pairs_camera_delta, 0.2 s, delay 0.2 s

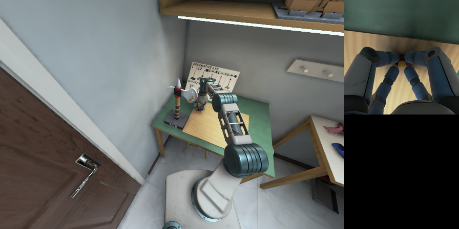R 237 -57 1011, 0 64 77, 89 -34 29, 21, tips 0 -20 157, 21 0 158, 0 20 158, -20 0 158. Base. Camera 771, 0 -64 -77

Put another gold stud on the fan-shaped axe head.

position x=+0 y=+0 z=+0 grip=-12 thumb thumb_x=+0 thumb_y=+5 thumb_z=+0 index index_x=-5 index_y=+0 index_z=+0 middle middle_x=+0 middle_y=-6 middle_z=+0 ring ring_x=+6 ring_y=+0 ring_z=+0 | base forward=+0 left=+0 turn_left=+0.0
